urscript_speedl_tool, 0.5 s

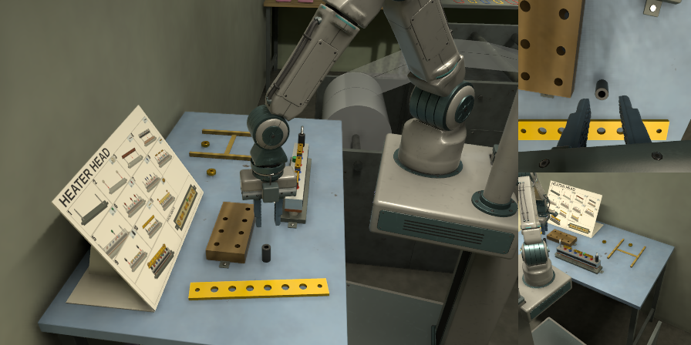R 16 595 744, 1 100 -1, 99 0 13, 31. Base. Camera 702, 0 54 84, 100 1 0

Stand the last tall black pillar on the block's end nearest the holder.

speedl(in_tool([-0.019, -0.008, 0.075, -0.01, 0.02, 0.01]), a=5)
rq_move(184)
set_base([0.000, 0.000, 0.000])
